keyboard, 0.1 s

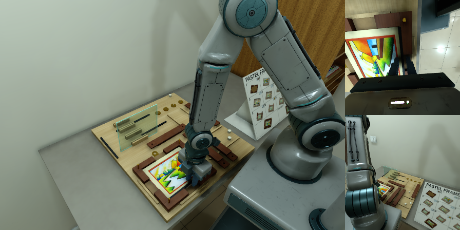R 96 678 470, 0 100 0, 66 -1 -75, 20. Base. Camera 731, 3 63 77, 100 -4 0

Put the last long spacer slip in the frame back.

> a1 r5 w3
